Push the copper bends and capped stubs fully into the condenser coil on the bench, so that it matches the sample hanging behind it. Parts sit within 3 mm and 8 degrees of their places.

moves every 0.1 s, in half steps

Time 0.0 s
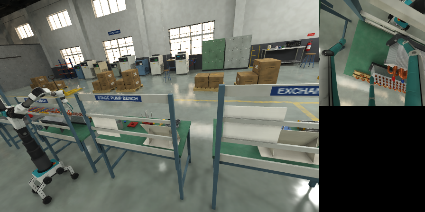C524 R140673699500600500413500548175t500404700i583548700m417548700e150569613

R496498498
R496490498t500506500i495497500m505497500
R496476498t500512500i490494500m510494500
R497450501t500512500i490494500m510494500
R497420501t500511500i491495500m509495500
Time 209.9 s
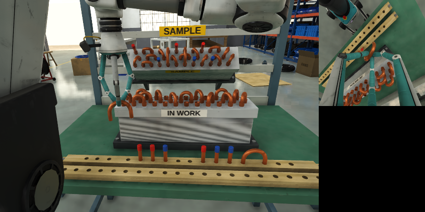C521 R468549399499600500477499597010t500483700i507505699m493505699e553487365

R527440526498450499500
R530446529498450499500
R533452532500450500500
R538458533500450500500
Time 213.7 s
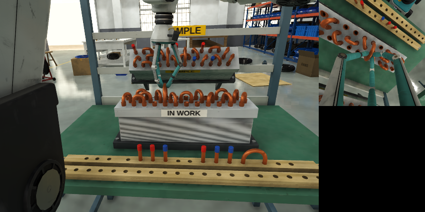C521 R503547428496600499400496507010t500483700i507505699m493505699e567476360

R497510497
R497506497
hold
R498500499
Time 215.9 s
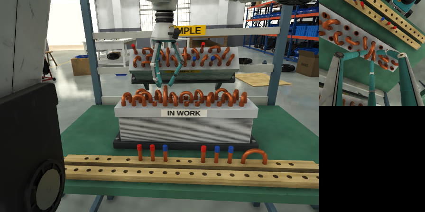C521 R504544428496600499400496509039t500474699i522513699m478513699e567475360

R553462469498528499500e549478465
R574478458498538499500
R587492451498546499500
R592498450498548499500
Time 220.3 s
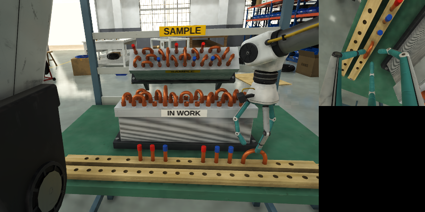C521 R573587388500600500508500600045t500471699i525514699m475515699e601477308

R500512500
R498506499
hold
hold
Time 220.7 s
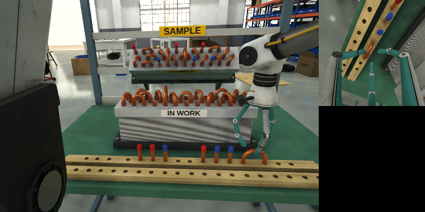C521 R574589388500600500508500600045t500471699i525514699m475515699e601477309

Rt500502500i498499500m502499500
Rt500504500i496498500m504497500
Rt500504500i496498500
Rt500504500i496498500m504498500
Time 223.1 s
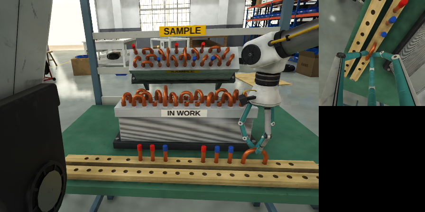C521 R573586385500600500508500600009t500480700i505503699m495503699e602476307

R498418499
R497392500t500502499
R493376502500498500500
R488376508500492500500
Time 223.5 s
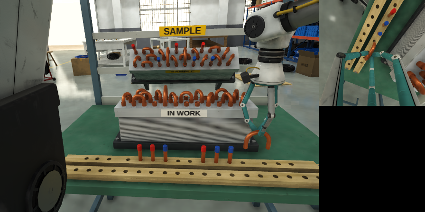C521 R573569386500600501508499600009t500480699i505503699m495503699e604470303

R482386511500482500500
R478400516500470500500
R474410520497460500500
R471414525497454500500
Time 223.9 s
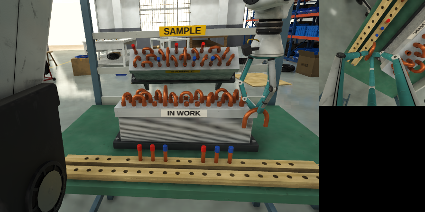C521 R570553389500600500491500600009t500480699i505503699m495503699e604466304

R467416529498452499500
R465418531500452500500
R462420531500452500500e493490536
R458428533500452500500e490490542
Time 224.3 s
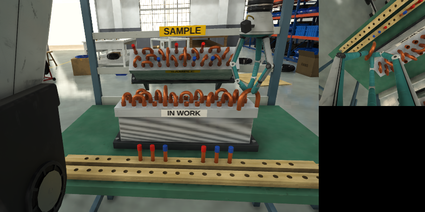C521 R565540394500600500464500593009t500480699i505503699m495503699e603465309

R456436536500452500500e488490548
R450446539500450500500
R446454541500450500500
R441464544500450500500
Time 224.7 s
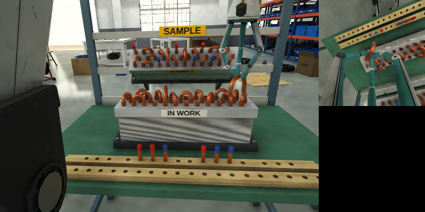C521 R558532400500600500442500582009t500480699i505503699m495503699e600464318

R435474547500452500500
R431482552500452500500
R427490553500452500500
R426494555501452498500
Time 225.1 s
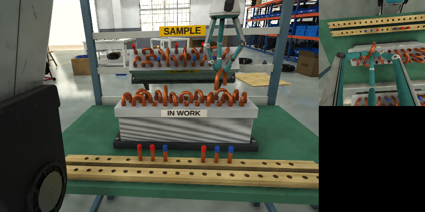C521 R546529409499600500420500560009t500480699i505503699m495503699e595466330

R424496553501452498500
R424496553501452498500
R424496553500452500500
R426496552500452500500
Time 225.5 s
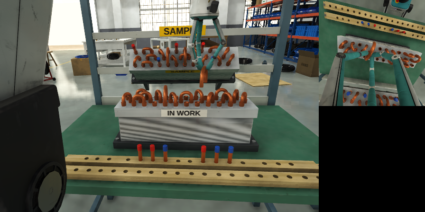C521 R534529418500600499407500536009t500480699i505503699m495503699e587468342

R427498550502452501500
R434508546503456500500
R445522539503462500500e459508541
R461546527501474498500e471518525
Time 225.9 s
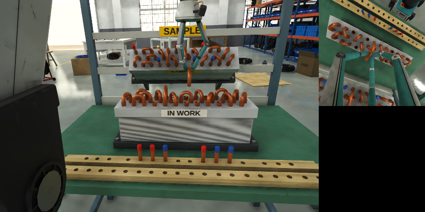C521 R523531426500600500401500512009t500480699i505503699m495503699e578469352

R477564514e482524511
R489564504e494524500
R496552499e498522496
R498530499
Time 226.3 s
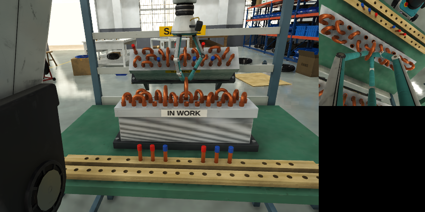C521 R522541427500600500400500508009t500480699i505503699m495503699e576472353

hold
R497504497
R497500497
hold
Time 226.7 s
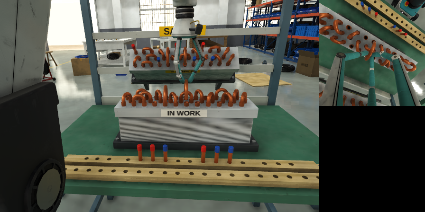C521 R522543427500600500400500508009t500480699i505503699m495503699e576473353

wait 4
R498502499
R501508498
R501512498
R501512498
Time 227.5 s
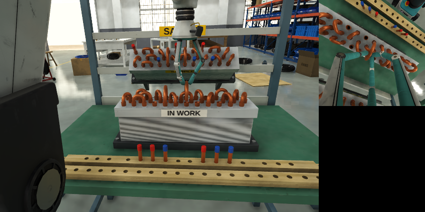C521 R522544427500600500400500508009t500480699i505503699m495503699e576474353

R498512499
R497512497
R496512499
R497510497
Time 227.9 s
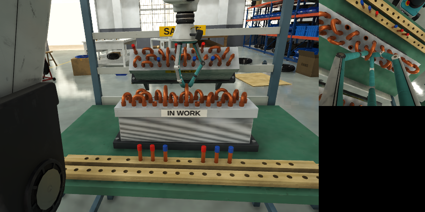C521 R522547427500600500400500508009t500480699i505503699m495503699e576475353

R498508499
R498506499
R498504499
hold
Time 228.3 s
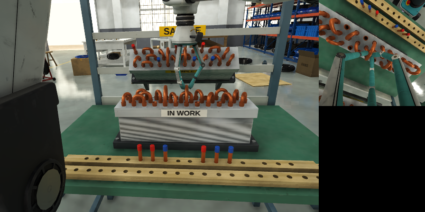C521 R522548428500600500400500508009t500480699i506503699m495503699e575476353

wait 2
Rt500501500i499499500m501499500
Rt500499500i500500501m500500501
Ri501501500m499501500
Rt500498500i502501500m498501500
Rt500498500i502501499m498501499
Rt500496500i504502500m496502500
Rt500498500i509505500m491505500
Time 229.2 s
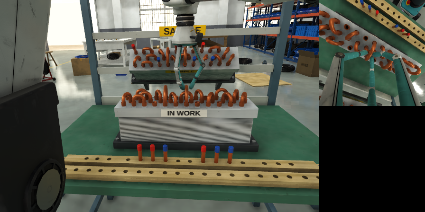C521 R522549428500600500400500508015t500477699i508505699m492505699e575476353

Rt500500501
Rt500503500m494503500
Rt500504500
R497490497
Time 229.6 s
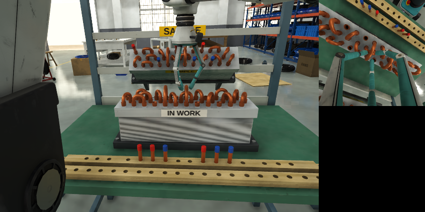C521 R522548428500600500400500508026t500479700i516510699m484510699e575476353

R497478497t500502500
R501464493500502500500t500499500i502501500m498501500
R507454485500508500500
R521456473500520500500i502501500
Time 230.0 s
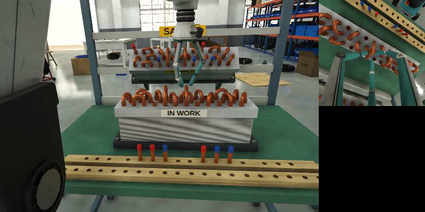C521 R523544427500600500400500510028t500479700i518510699m482510699e576474352

R531468461500532500500
R541482450500542500500
R546494444499546502500
R547498443499548502500
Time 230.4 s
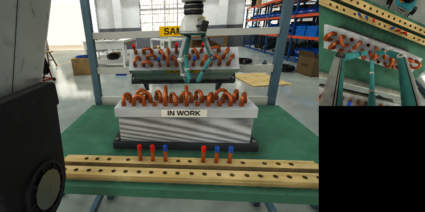C521 R529541420500600500405500530030t500479700i519511700m482511699e583473346

R548500441500548500500
R546500442500548500500
R546502442498548499500
R543506445497548500500
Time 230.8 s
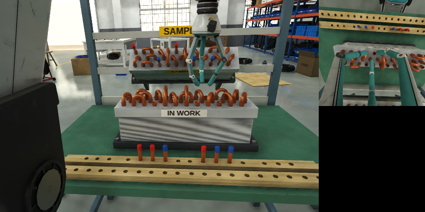C521 R536541412500600501414499552030t500479700i519511700m482511699e590473336

R542512446497548500500e537492439
R539518449500548500500e533488444
R536524449500548500500e530492444
R532530454500548500500
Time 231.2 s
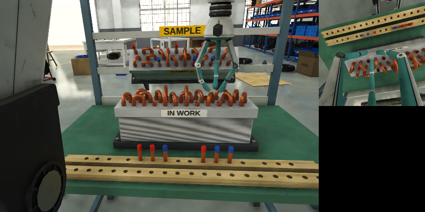C521 R544544403500600500434500575030t500479700i519511700m482511699e596471327

R528538456500548500500
R524544460500548500500
R520552462500548500500
R519556463500548500500
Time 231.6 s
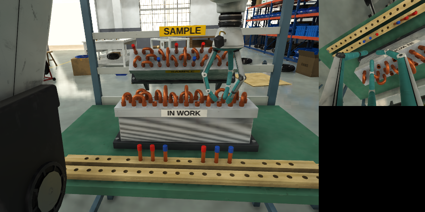C521 R549551396500600500457500590030t500479700i519511700m482511699e599472319

R517560465500548500500
R516562466500548500500
R515564468500548500500
R513564469500548500500
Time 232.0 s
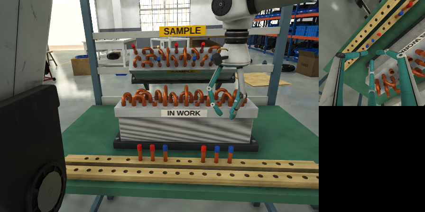C521 R552562391499600500484500599030t500479700i519511700m482511699e600474314

R512566471500548500500
R510570477501540498500
R507578480
R505576486
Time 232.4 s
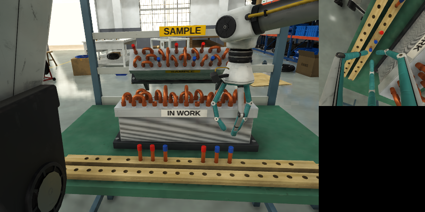C521 R554573387500600500507500600030t500479700i519511700m482511699e600477311

R501562490500502500500
R498542496
hold
R497508500
